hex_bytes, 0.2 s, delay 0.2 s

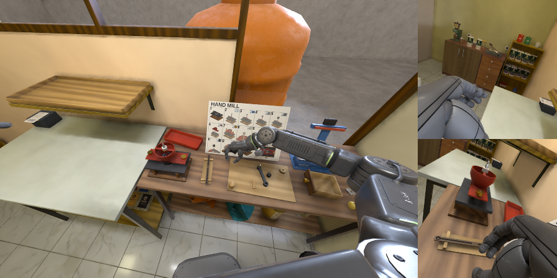R 105 531 381, -20 95 -22, -87 -7 50, 20, tips 13 23 103, 19 55 105, 5 57 104, -9 34 54, -18 33 49. L -467 186 198, -36 56 74, 90 0 44, 81, tips 13 10 103, 18 -89 104, 3 -89 105, -11 -90 102, -24 -88 86. Base. Head -9 46. Camera 668, 0 72 70, 100 0 0

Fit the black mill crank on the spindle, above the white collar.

72460989987F77F65EAD2800800800800800800800800800800800800800800800800800800800800800000800800800800800800800800800800800800800800800800800800800800
